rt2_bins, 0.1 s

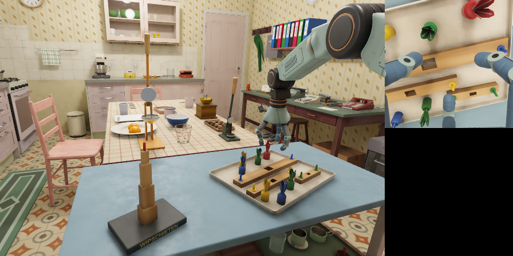R 649 -159 875, 7 -7 -99, -38 -92 4, 74, tips 0 -45 147, 39 22 147, -39 23 147. Base. Camera -51 395 1177, 92 -28 -29, -29 -96 2

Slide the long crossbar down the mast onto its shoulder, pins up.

0 125 125 126 131 128 105 121 128 128 128 128 128 128 128 128 128 128 128 128
